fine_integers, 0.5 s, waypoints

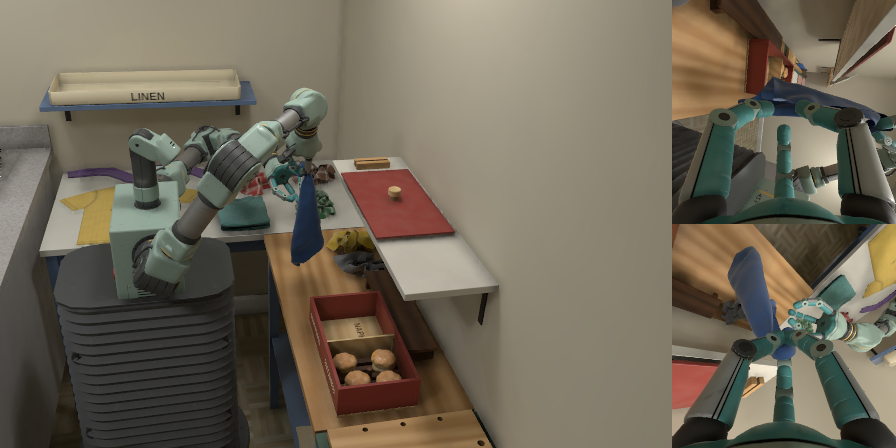R 436 0 408, 2 43 -90, -21 89 41, 0, tips 0 -6 148, 5 3 148, -8 5 149. L 446 117 266, 35 -87 -35, 58 -9 81, 28, tips 0 23 146, 19 -11 145, -18 -11 146. Base. Camera 127 -1621 1156, 22 85 -49, 97 -22 4
43553,38,40830,-3069,29911,6660,0,0,-561,14808,514,299,14806,-800,526,14922,44632,11730,26592,17308,8482,-951,2807,0,2333,14615,1861,-1092,14546,-1837,-1058,14555,0,0,0

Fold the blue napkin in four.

43523,47,40842,-3065,29910,6663,3466,0,1996,13139,-2419,-1377,12271,2450,-1442,12295,46853,6904,25087,17257,8355,-918,3367,0,2532,14712,2165,-1277,14667,-2144,-1244,14677,3,2,0
